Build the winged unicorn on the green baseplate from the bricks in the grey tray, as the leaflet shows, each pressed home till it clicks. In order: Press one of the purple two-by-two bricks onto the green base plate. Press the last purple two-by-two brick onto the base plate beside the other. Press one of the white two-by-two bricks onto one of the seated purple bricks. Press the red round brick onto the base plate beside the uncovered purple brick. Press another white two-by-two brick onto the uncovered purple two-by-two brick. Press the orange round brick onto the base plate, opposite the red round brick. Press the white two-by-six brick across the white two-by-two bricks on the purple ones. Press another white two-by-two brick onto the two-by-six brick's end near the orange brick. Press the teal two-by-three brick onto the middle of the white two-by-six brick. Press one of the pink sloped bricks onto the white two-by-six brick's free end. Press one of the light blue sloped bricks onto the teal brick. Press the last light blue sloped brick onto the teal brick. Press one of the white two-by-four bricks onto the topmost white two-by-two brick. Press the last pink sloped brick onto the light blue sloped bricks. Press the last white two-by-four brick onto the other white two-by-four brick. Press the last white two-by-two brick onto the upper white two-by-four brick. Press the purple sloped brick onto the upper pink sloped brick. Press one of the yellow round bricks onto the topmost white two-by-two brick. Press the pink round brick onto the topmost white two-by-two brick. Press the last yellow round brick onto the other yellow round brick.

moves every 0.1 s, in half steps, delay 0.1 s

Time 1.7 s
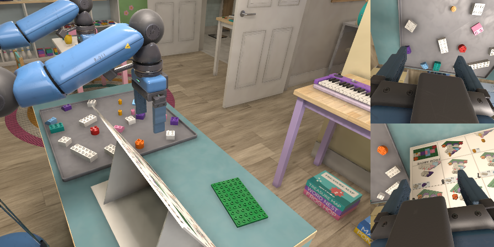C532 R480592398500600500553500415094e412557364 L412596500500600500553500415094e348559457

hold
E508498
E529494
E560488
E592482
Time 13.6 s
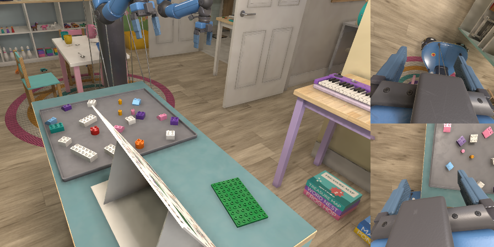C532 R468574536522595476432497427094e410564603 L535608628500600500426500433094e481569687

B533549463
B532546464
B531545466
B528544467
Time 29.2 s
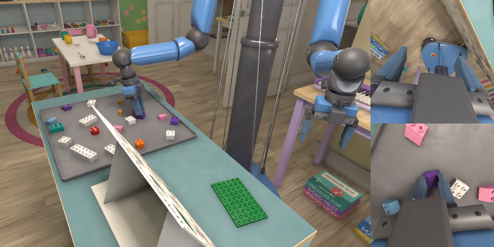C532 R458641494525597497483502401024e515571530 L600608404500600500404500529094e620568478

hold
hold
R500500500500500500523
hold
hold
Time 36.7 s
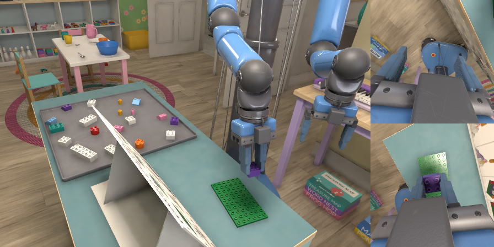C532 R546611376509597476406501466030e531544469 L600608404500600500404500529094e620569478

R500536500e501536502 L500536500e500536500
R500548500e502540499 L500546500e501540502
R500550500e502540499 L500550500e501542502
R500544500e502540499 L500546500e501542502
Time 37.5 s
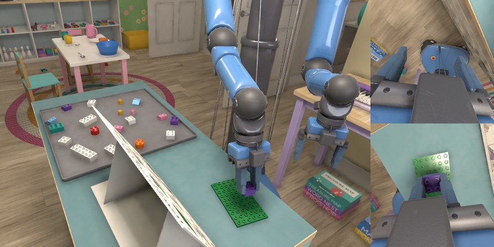C532 R546630376509597476406501466030e531561469 L600627404500600500404500529094e621586479

R500538500e500540500 L500536500e500540500
R500530500e501542502 L500530500e499540498
R500514500e501532502 L500516500e499528498
R500502500
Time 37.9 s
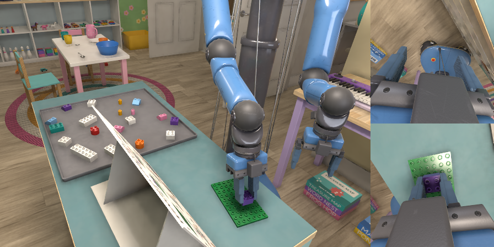C532 R546638376509597476406501466030e531570469 L600634404500600500404500529094e620594478

hold
hold
hold
R500502500
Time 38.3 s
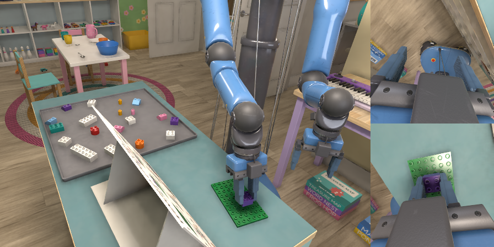C532 R546637376509597476406501466030e531570469 L600634404500600500404500529094e620594478

R503508501500498500500
R503512501
R503516501
R501518502
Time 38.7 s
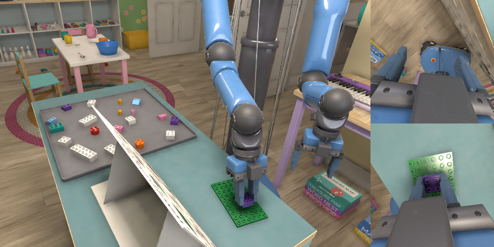C532 R546639376510597476406501465030e532569468 L600634403500600500404500529094e620594478

R501516502
R500510500
R500508500
R500510500
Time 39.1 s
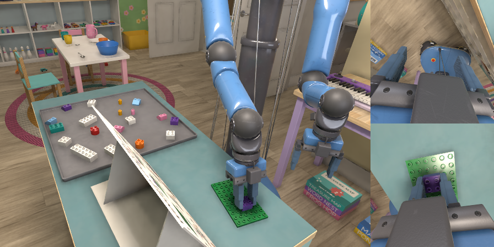C532 R546642376510597476406501465030e532568468 L600634403500600500404500529094e620594478

R498514501
R499516503
R499518503501500502500
hold
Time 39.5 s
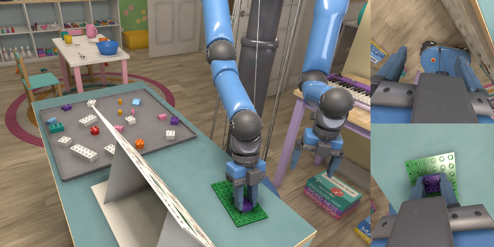C532 R546644376510596475406500465030e532568467 L600634404500600500404500529094e620594478

hold
R499506503
R499500503502500499510
R499498503500500500509
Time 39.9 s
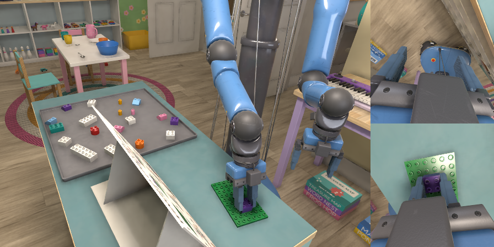C532 R546644376509596475406500465030e532568467 L600634404500600500404500529094e620594478

hold
hold
R500494500
R500476500
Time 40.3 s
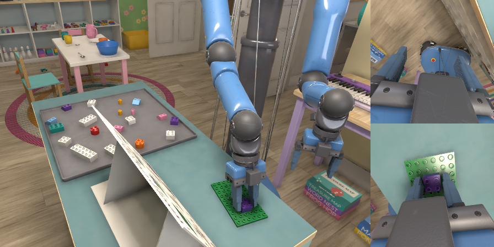C532 R546644376509596475406500465039e532569468 L600634404500600500404500529094e620594478

R498458505502500499500
R484456535504504500500
R467462567505508502497
R459478590505510502500
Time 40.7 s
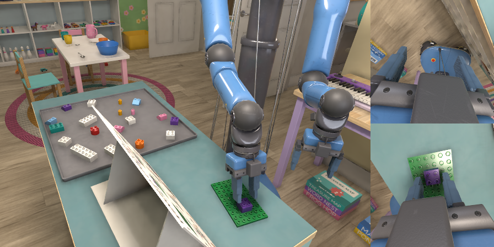C532 R544635381508597477406500467039e530577477 L600635403500600500404500529094e620594478

R454488599507510501500
R450494600508510503500
R452498599508512503500
R452498599507512501500 L500500500
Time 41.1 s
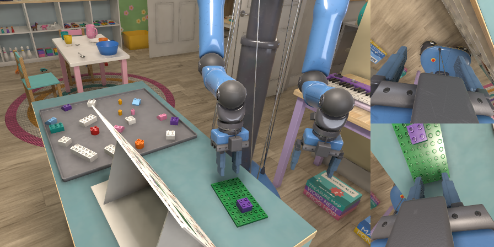C532 R533632402505598480403500474036e526589495 L600634404500600500404500529094e620594478

R452498599507512501500
R453498601509512501500
R453496601509510501500
R453496601508510503500
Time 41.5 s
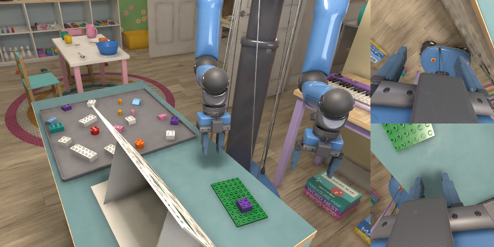C532 R523631424503599485401501483036e523595512 L600634404500600500404500529094e620594478

R453498601508512503500
R452498599509512501500
R452496599509510501500
R454496599505510502500
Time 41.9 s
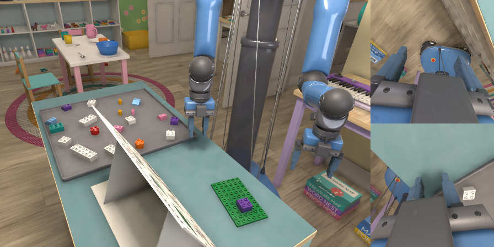C532 R512630446501600490400500492036e523598529 L600634404500600500404500529094e620594478

R454496599501512502500
R452496599501512502500
R452498599503512503500
R455506596506510504500
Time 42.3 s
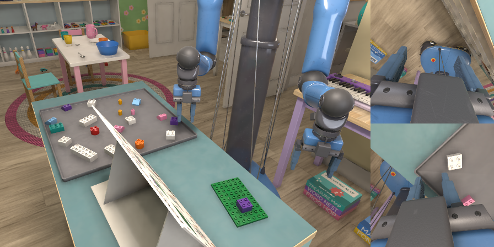C532 R502629468499600491400499500036e529597546 L600634404500600500404500529094e620594478

R460512588509510501500
R473518561512508497500
R486520534512504497500
R493514514508502499500
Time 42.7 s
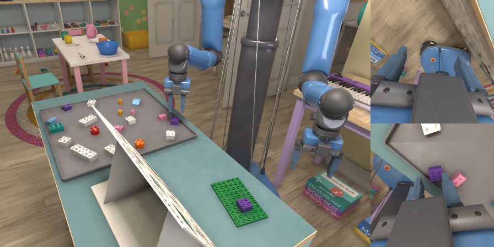C532 R495632484500600498400500506036e534596552 L600634404500600500404500529094e620594478

R497504503
hold
hold
hold
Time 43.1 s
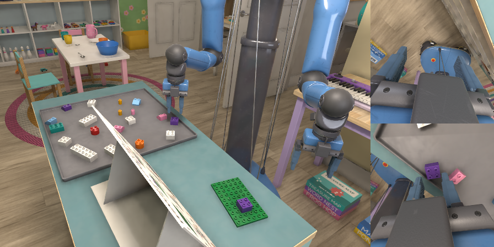C532 R495633485500600500400500507036e534596551 L600634404500600500404500529094e620594478

R500522500
R498544501
R496548502
R498538501
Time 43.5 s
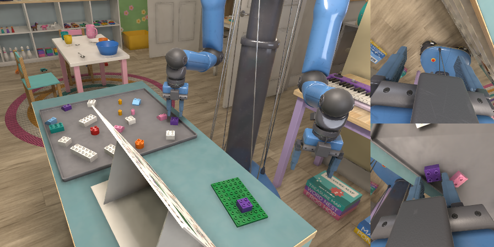C532 R494639485500600500400500507036e535595552 L600634404500600500404500529094e620594478

R500520500
hold
R500500500
R501500502500500500464
hold
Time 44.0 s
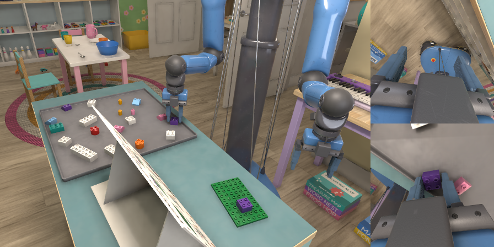C532 R494643485500600500400500507036e535595553 L600634404500600500404500529094e620594478

hold
hold
hold
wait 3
R500476500
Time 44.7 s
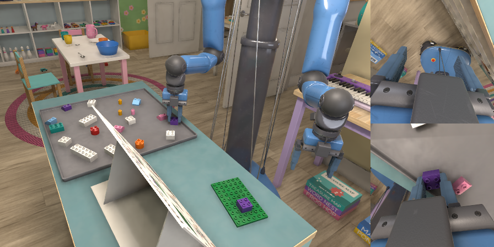C532 R494643485500600500400500507030e536595553 L600634404500600500404500529094e620594478

R502456495
R513452469496496502500
R526458442494492502500
R537472420494490502500
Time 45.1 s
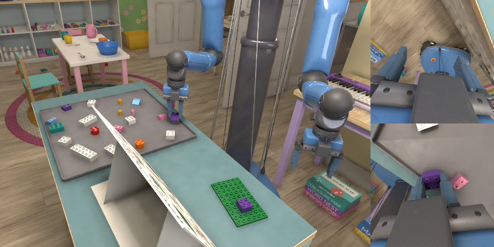C532 R496635481499600498400499505030e531596549 L600634404500600500404500529094e620594478

R544488407494488500500
R548496405496488500500
R546498406499488498500
R546498406499488498500
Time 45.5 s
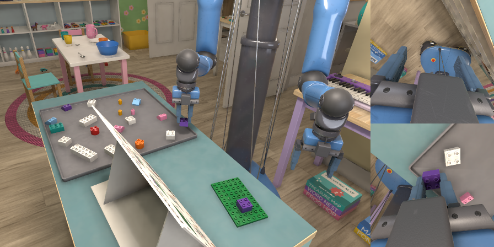C532 R506632461498600495400498496030e524598535 L600634404500600500404500529094e620594478

R548498405499488498500
R546498406501486497500
R547496408506486498500
R547496408506488500500
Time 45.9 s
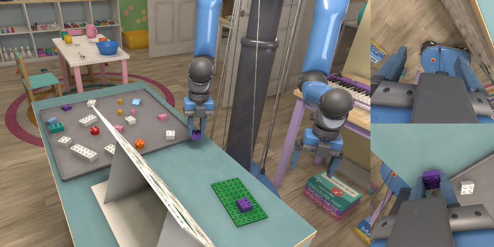C532 R516632440500600497401499486030e523596515 L600634404500600500404500529094e620594478

R547498408504488500500
R547498408502488499500
R546498406499488498500
R546498406497488499500
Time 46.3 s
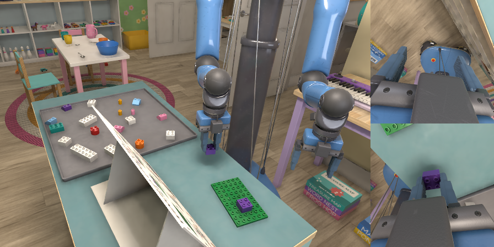C532 R527631419500600501403500477030e525588494 L600634404500600500404500529094e620594478

R545498408498488501500
R542502412500488500500
R539508420499488498500
R528516441497492499500
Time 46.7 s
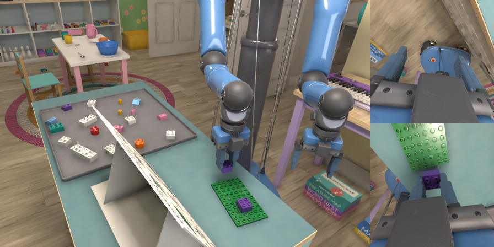C532 R537632399500600501405500468030e530576476 L600634404500600500404500529094e620594478

R515522464497494499500
R507516484
hold
hold
